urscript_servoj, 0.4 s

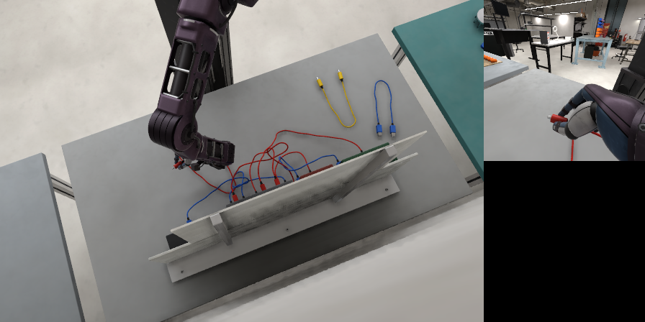R joints 10 72 -83 91 74 -72 -109, 27 -440 936, -32 -54 -78, -86 52 0, 4, tips 14 26 105, 14 47 106, 5 38 53, -9 36 47, -18 35 43. Torso joints 923. Base. Camera 373 -666 2058, -14 27 -95, 91 41 -2
servoj([0.1777, 1.2487, -1.4488, 1.5917, 1.2844, -1.2636, -1.9042])
rq_move(243)
set_thumb([0.014, 0.026, 0.105])
set_index([0.014, 0.047, 0.106])
set_middle([0.005, 0.038, 0.053])
set_ring([-0.009, 0.036, 0.047])
set_little([-0.018, 0.035, 0.043])
set_torso([0.923])
set_base([0.000, 0.000, 0.0000])

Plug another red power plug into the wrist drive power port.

servoj([0.1773, 1.2488, -1.4489, 1.5908, 1.2843, -1.2625, -1.9052])
rq_move(255)
set_thumb([0.016, 0.040, 0.100])
set_index([0.016, 0.034, 0.101])
set_middle([0.005, 0.037, 0.053])
set_ring([-0.009, 0.037, 0.047])
set_base([-0.036, -0.003, 0.1959])
